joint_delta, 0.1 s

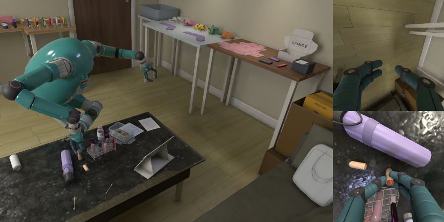R joints -31 83 36 122 76 -59 -127, 303 -488 474, 1 1 -100, -86 50 0, 4, tips 0 -12 145, 12 9 147, -12 10 147. L joints 42 73 3 120 -134 87 74, 560 414 574, 47 19 -86, 67 56 48, 27, tips 0 23 145, 12 -21 146, -12 -21 146. Torso joints 158. Base. Camera 895 -1522 1438, -9 85 -51, 99 14 6

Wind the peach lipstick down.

R488519496496504518308496t500507497i500495498m500492497 L500500500500500500500501t500501499i500500500m500500500 B500500500
